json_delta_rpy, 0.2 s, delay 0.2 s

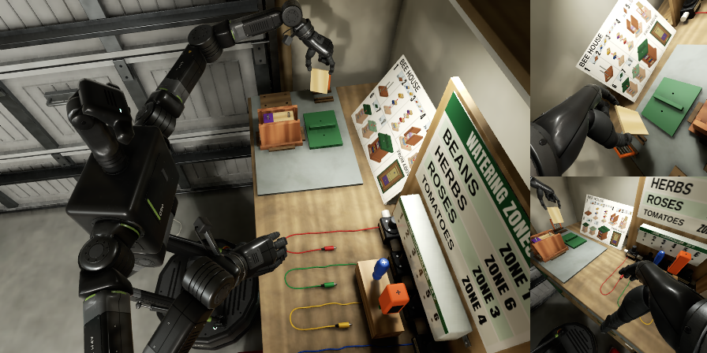R 367 -164 257, -19 46 -87, 92 39 0, 96, tips 15 -12 123, 21 106 124, 4 106 125, -13 107 122, -28 104 102. L 537 536 219, 1 5 -100, -95 31 0, 41, tips 15 -8 124, 15 -85 125, 6 -45 63, -10 -43 56, -22 -42 51. Base. Camera 486 -492 1015, -12 57 -81, 99 7 -9

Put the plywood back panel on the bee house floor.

{"left": {"position": {"x": -8.9, "y": -22.6, "z": 4.7}, "rotation": {"roll": -2.7, "pitch": 2.6, "yaw": -12.2}, "grip": 0.27}}
